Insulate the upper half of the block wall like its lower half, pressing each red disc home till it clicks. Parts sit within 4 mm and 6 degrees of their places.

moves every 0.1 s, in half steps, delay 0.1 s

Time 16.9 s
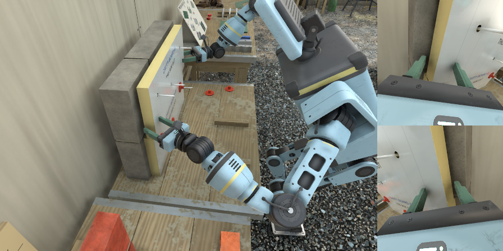C541 R481646559406502466466500594068e584588582 L459646421420500560560500580068e564668346

R497498504500502500500 L494500497500492500500
L496502497500494500500
R498498502 L498500498500494500500
R498498502498502500500 L498500500500494500500
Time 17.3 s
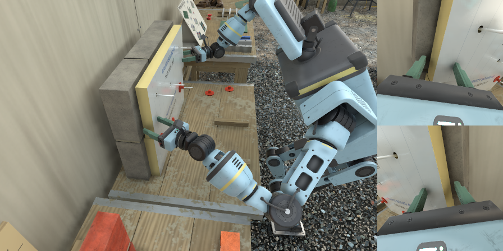C541 R481646560406502467467500594068e584587581 L458646420416500555555499584068e564674350

R497498504 L496500499500494500500
R497500504500502498500 L496502499500494500500
R493500503500502498500 L494500499
R489500502 L489500502500498500500
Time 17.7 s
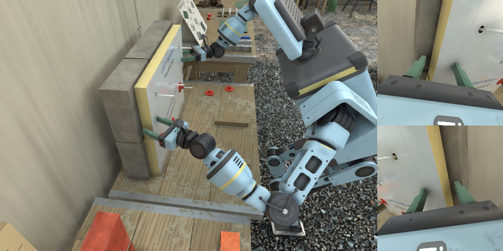C541 R480646560405502468468500595068e584587581 L458646420414500551551499586068e564677353

R486500502 L486500502500498500500
R490502500 L489500502
hold
hold
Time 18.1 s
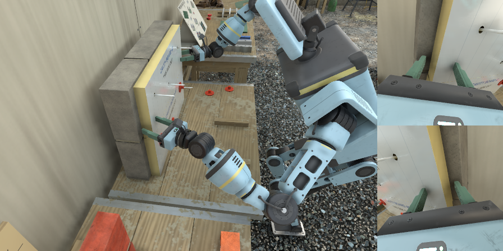C541 R479645561405502468468500595068e583588581 L457646420414500551551499586068e563677354

R494502501
hold
hold
R512502504500502500472 L509500497
R535504510e520484503 L533502493
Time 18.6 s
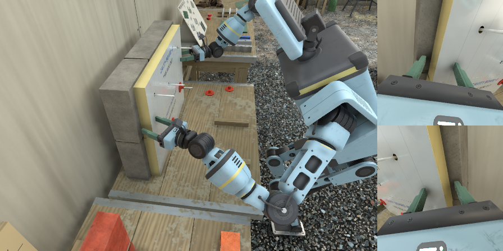C541 R479645561405502468468500595068e583588581 L457646420414500552552500586068e563677354

R566516517503500494500e530472503 L569502485497498495500
R587524524504498488500e545470511 L594498472492500487500
R592536531507498483500e558482528 L587498463485502477500
R591550539507496479500e572498544 L569504462480504471500
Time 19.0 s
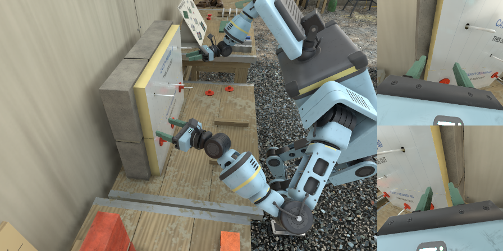C541 R494649565406508468468500595040e589583582 L472646416414508551551499586068e572678347

R587556540508494477500e583512554 L551504461479504468500
R587560540510494475500e587520552 L541504462479504466500
R585562540510494473500e566508531 L535502461479504466500
R583562540510494473500e550500516 L530502462479504468500
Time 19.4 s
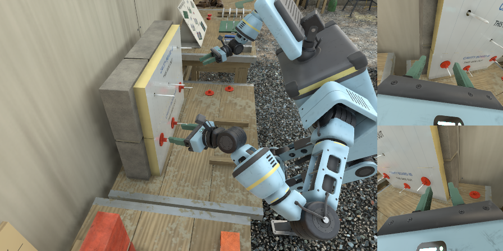C541 R513661574410527466464499593040e606584593 L483647407420535549553500585068e578661333

R581562541510494473500e552504518 L526502462478502470500
R582566543511494471500e544506515 L524502465480502471500
R580568543511494471500e527502506 L520500477487502478500
R579568541510494473500e519504505 L513500484492502487500
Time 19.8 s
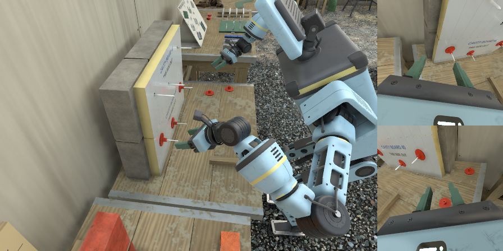C541 R529673582418544465461500592040e617585597 L488647400430556544554500584068e578649329

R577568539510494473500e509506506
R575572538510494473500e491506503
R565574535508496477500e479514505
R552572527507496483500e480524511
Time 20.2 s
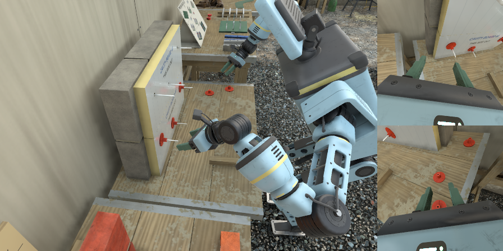C541 R547691592431564466456501590040e619587598 L490647398434562543555500584068e578648329

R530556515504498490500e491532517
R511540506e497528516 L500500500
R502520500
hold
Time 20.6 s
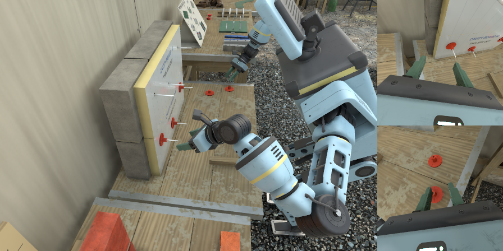C541 R553701595436569466455502590040e617593601 L490647398434562543555500584068e578648329

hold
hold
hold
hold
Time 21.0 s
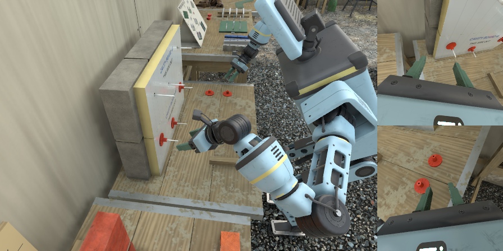C541 R553702595436569467456502590040e617593601 L490647398434562543555500584068e578648329

hold
R498502489
R498506477502502500500e529512511
R496508463502504500500e557530521
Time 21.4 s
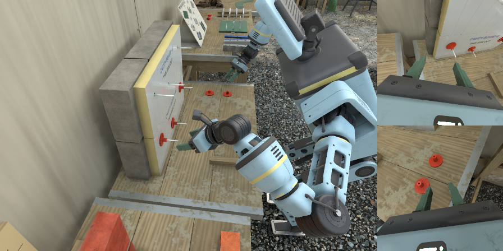C541 R553702593435569467456502590040e617593601 L490647398434562543555500584068e578648329

R495510453500506500500e577546526
R495510455500506500500e571556525
R496508463502504500500e560554520
R497508467502504500500e556558515
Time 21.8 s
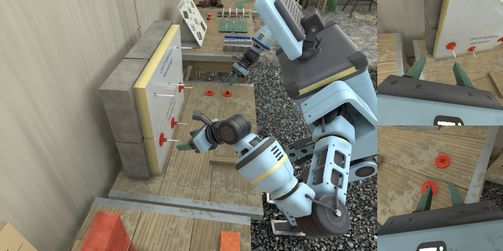C541 R552704584434569470459501591040e631602607 L490647398434562543555500584068e578648329

R499510469500504500500e553564512
R498508473e545562509
R496508475500502500500e533552507
R496508475e522548503
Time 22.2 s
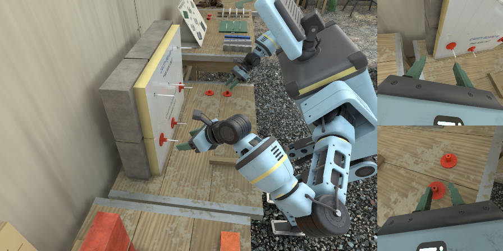C541 R551706578433569472461500592040e642615609 L490647398434562543555500584068e578648329

R496508475500502500500e514540502
R495512479500502500500e502532502
R496522487
R499528492500502500500
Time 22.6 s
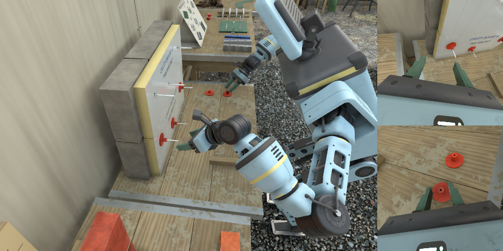C541 R550709573433569473463500593040e645624610 L490647398434562543555500584068e578648329

R500524498
R500514500
R502506500
R500502500
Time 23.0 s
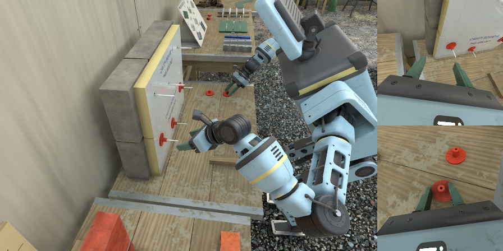C541 R550713572433569474463500593040e644628611 L490647398434562543555500584068e578648329

hold
hold
R500500500500500500460
hold
hold
